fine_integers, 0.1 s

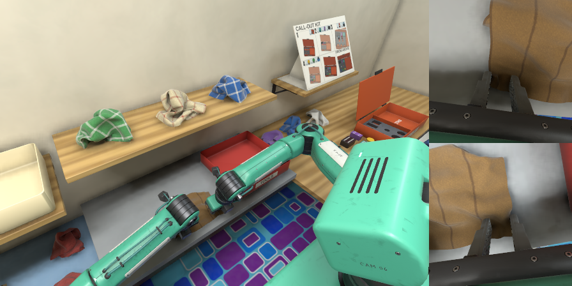R 514 -49 860, 35 -1 -94, -4 -100 0, 28. L 516 115 859, 33 -2 -94, -4 -100 0, 28. Base. Camera 65 281 1605, 64 -46 -61, -59 -81 -1
51444,-4911,85985,30856,-700,5576,2827,51592,11493,85882,30854,-677,5282,2809,0,0,0

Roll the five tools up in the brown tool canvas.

51426,-4958,85881,30858,-697,5573,2826,51626,11503,85734,30850,-683,5263,2808,-9,-13,1
